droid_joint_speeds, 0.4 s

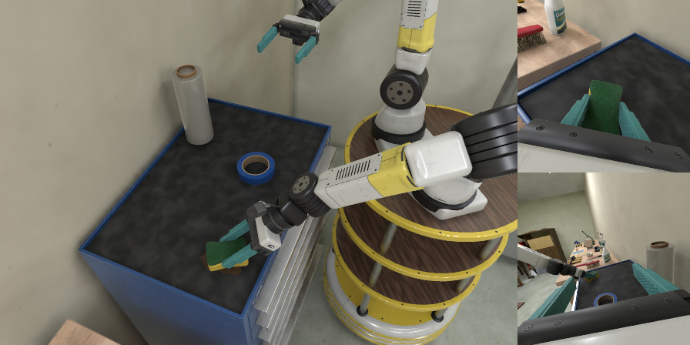R joints 42 -6 -9 135 76 84 44, 451 -235 266, 71 69 -13, 70 -72 1, 110. L joints 47 36 51 120 44 -25 105, 709 201 23, 76 -7 -64, -9 -100 0, 53. Camera 713 698 819, -13 -67 -73, -97 24 -5

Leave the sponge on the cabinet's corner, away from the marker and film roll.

[0.00, 0.00, 0.00, 0.00, 0.00, 0.00, 0.00, 0.00, -0.24, -0.05, 0.04, 0.10, 0.17, -0.22, 0.08, 0.53]
